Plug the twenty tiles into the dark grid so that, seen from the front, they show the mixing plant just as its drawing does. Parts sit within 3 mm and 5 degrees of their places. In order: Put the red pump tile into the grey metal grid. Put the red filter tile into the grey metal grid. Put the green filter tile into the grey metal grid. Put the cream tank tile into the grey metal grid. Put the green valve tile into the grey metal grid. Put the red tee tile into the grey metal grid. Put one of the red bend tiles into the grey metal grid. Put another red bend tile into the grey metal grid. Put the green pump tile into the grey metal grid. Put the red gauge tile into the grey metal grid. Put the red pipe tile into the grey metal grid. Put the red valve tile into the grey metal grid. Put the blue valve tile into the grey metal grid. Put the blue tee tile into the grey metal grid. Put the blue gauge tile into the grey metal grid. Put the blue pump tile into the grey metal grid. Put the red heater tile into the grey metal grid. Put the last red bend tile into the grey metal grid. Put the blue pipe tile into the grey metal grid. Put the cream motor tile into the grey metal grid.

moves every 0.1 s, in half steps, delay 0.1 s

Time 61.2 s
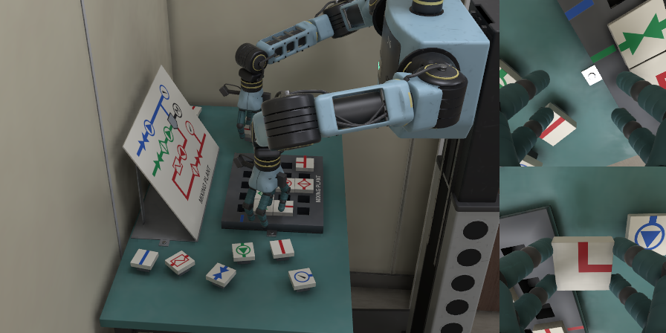C534 R510735639500600501525499597043t519471630i519530631m481530631r481471631e571672684 L515737553500600500569500573054t518535631i519465631m481465631r481535631e526639489

R570498347497488499500 L467500441500586500500
R570498347497488499500 L467502441500578500500e518506459
R570498347497488499500 L467504441498568501500e517508462
R570498347500488500500 L468508442498552501500
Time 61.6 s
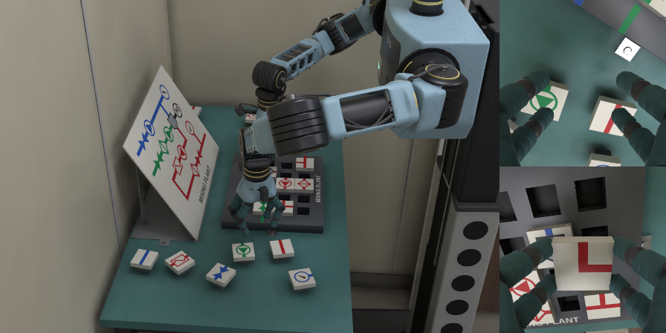C534 R520735616500600501519499598043t519471630i519530631m481530631r481471631e567679677 L509737544500600501593500537054t518535631i519465631m481465631r481535631e528638484

R570498347500488500500e453548402 L471514447498538501500
R568498352500488500500e444530403 L479514461500522500500
R564500364497490499500e434508409 L489510478
R555502386497492499500e440500419
